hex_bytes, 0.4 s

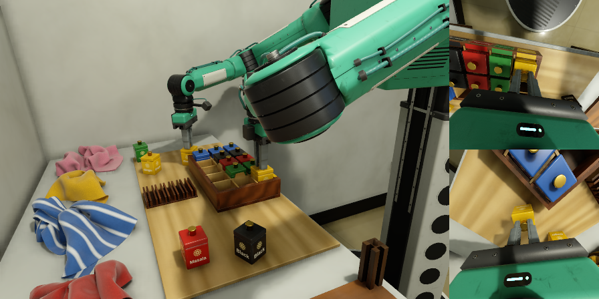R -149 344 977, 1 100 0, -27 0 -96, 15. L 81 323 730, 1 100 -1, 35 -1 -94, 15. Base. Camera 1187, -2 35 93, 100 6 0

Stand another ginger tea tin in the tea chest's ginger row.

802802684800800800FFF80480386E8147FE802B5C800800800
